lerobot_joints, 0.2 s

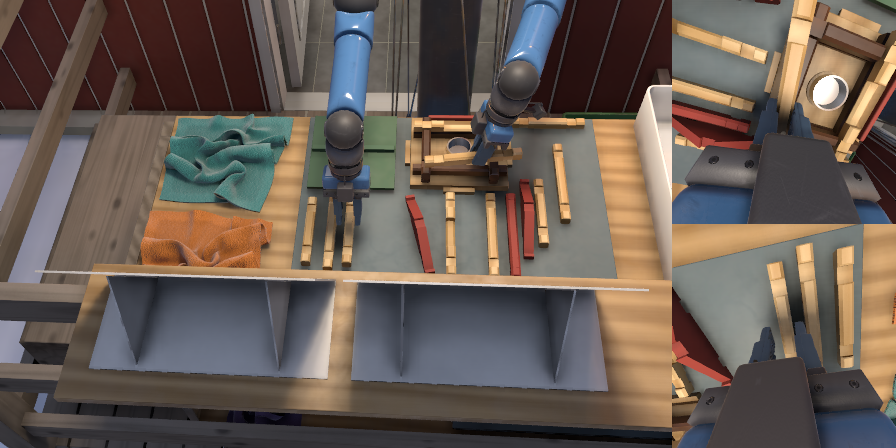R joints 2 19 66 0 -70 -2, 603 -229 77, 25 0 -97, 0 -100 0, 29. L joints -17 5 92 14 -90 -65, 458 48 114, 4 -26 -97, -99 -13 0, 19. Torso joints 845. Base. Camera 1501 -99 1366, -56 -10 -82, -7 99 -7
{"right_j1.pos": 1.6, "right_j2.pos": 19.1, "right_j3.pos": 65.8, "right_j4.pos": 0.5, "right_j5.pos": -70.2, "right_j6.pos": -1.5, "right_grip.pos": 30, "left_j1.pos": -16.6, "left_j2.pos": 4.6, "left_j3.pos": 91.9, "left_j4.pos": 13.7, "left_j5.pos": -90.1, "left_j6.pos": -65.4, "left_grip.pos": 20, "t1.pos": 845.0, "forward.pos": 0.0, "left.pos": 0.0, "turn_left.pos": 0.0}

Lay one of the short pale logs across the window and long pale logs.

{"right_j1.pos": 1.6, "right_j2.pos": 19.4, "right_j3.pos": 65.2, "right_j4.pos": 0.4, "right_j5.pos": -69.7, "right_j6.pos": -1.5, "right_grip.pos": 30, "left_j1.pos": -19.7, "left_j2.pos": 5.1, "left_j3.pos": 88.7, "left_j4.pos": 14.0, "left_j5.pos": -88.3, "left_j6.pos": -69.4, "left_grip.pos": 0, "t1.pos": 845.0, "forward.pos": 0.0, "left.pos": 0.0, "turn_left.pos": 0.0}
